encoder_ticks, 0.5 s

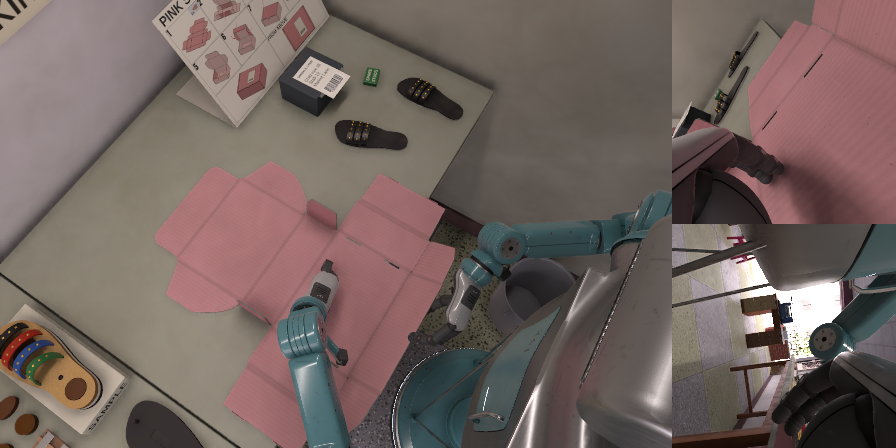R joints -9 32 -26 131 70 -51 -96, 286 -36 831, 50 48 -72, -37 87 33, 40, tips 16 19 125, 21 74 125, 5 74 125. L joints 39 15 -41 94 47 -70 -43, 500 27 813, 24 2 -97, -16 99 -2, 96, tips 14 15 122, 21 -106 124, 4 -109 125. Torso joints 286. Base. Camera 318 219 1818, 22 -32 -92, -85 -53 -1
1951,2407,1756,3537,2840,1469,956,40,16,19,125,21,74,125,5,74,125,2495,2221,1586,3116,2578,1253,1558,96,14,15,122,21,-106,124,4,-109,125,286,0,0,2048

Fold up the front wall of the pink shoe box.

2130,2367,1776,3480,2880,1373,1045,39,14,20,124,21,74,125,4,73,125,2484,2217,1582,3077,2583,1277,1534,92,20,2,126,22,-109,123,5,-107,126,286,0,0,2048
